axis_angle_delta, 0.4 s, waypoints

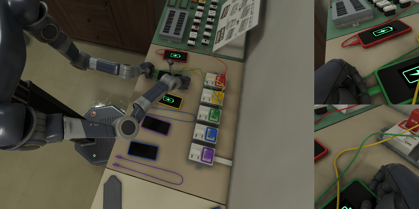R 635 96 1, -14 43 -89, 99 0 -16, 9, tips 19 36 101, 16 74 108, 6 45 63, -10 43 56, -22 42 51. L 493 167 -6, 39 -17 -91, -39 -92 1, 0, tips 17 -42 103, 19 -54 105, 7 -45 62, -10 -43 56, -22 -42 51. Base. Camera 466 -386 920, 2 36 -93, 99 -15 -4

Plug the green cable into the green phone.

right position: -0.8 0.3 -0.9; rotation: -0.16 0.68 0.71 1.3; gripper: 1.6; thumb: -0.2 -1.1 0.5; index: 0.1 -0.6 -0.1; middle: 0.0 -0.1 0.3; ring: 0.0 -0.1 0.3; little: 0.1 -0.1 0.2
left position: 0.1 -0.1 -0.5; rotation: -0.04 0.75 -0.66 0.7; thumb: 0.4 -2.0 -1.4; index: 0.4 1.9 -1.2; middle: 0.0 0.0 0.0; ring: 0.0 0.0 0.0; little: 0.0 0.0 0.0
base: 0.0 0.0 0.0
